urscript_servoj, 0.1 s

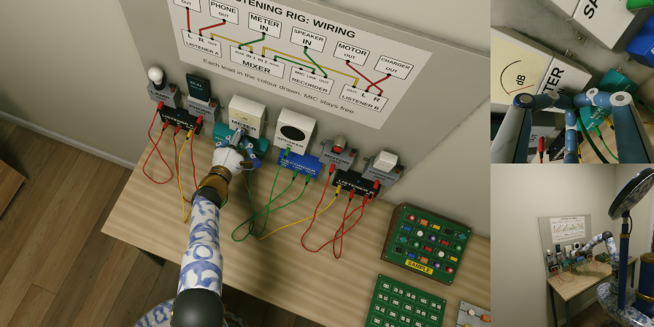R joints 15 18 33 118 37 -31 143, 671 99 239, 94 2 -33, -33 0 -94, 7, tips 0 -10 130, 12 4 131, -11 5 131. Torso joints 461. Base. Camera 199 -92 1282, 35 13 -93, 38 -92 1
servoj([0.2563, 0.3119, 0.5771, 2.0534, 0.6454, -0.5401, 2.5032])
rq_move(242)
set_thumb([0.000, -0.010, 0.130])
set_index([0.012, 0.004, 0.131])
set_middle([-0.011, 0.005, 0.131])
set_torso([0.461])
set_base([0.000, 0.000, 0.0000])

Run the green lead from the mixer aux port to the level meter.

servoj([0.2590, 0.3107, 0.5757, 2.0484, 0.6445, -0.5318, 2.5008])
rq_move(255)
set_thumb([0.000, -0.008, 0.129])
set_index([-0.001, 0.001, 0.122])
set_middle([0.002, 0.003, 0.123])
set_base([0.000, 0.000, 0.0001])
